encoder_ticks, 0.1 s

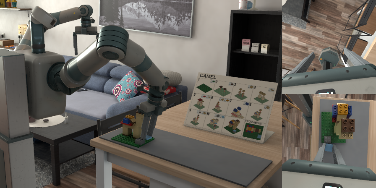R joints 23 123 -49 129 -60 53 -87, 286 -507 954, -1 25 -97, 100 4 0, 31. L joints 124 48 -93 105 -62 105 -85, 518 267 1204, 0 0 -100, 58 -82 0, 128. Torso joints 674. Base. Camera -783 -1595 1546, 67 70 -26, 73 -69 1
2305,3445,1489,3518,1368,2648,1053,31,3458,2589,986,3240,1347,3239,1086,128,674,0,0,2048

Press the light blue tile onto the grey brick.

2296,3442,1518,3579,1334,2652,1051,0,3458,2589,986,3240,1346,3239,1086,128,674,0,0,2048
